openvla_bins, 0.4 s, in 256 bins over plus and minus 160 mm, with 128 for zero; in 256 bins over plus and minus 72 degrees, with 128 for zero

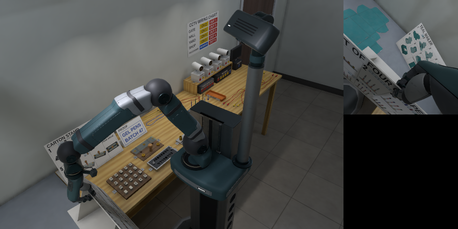R -311 313 975, 40 44 81, -58 80 -15, 0, tips 16 39 124, 21 51 125, 5 51 125. Base. Camera 1243, -6 -80 -59

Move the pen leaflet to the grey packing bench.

60 128 163 129 127 128 1 128 128 128 128 128 128 128 128 128 128 128 128
